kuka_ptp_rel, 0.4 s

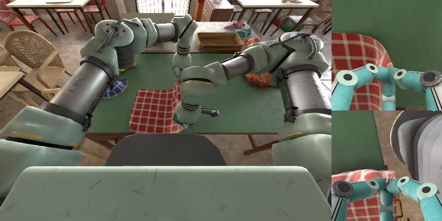R joints 93 25 -95 140 -123 104 123, 300 -78 950, 0 0 -100, -76 65 0, 0, tips 0 -9 143, 5 5 142, -5 3 142. L joints 97 -9 -107 49 -102 97 -39, 581 -78 953, 0 0 -100, 42 -91 0, 0, tips 0 8 142, 7 0 141, -8 -2 142. Torso joints 368. Base. Head 0 58. Camera 96 0 1388, 53 0 -85, 0 -100 0

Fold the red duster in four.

R: PTP_REL {A1 0.01, A2 -0.07, A3 0.02, A4 0.02, A5 0.00, A6 0.03, A7 0.08}
R: GRIP(24.9)
L: PTP_REL {A1 0.03, A2 0.10, A3 0.03, A4 0.20, A5 -0.01, A6 -0.04, A7 0.12}
L: GRIP(22.4)
SET_base({forward -0.5, left -112.9, turn_left -0.04})
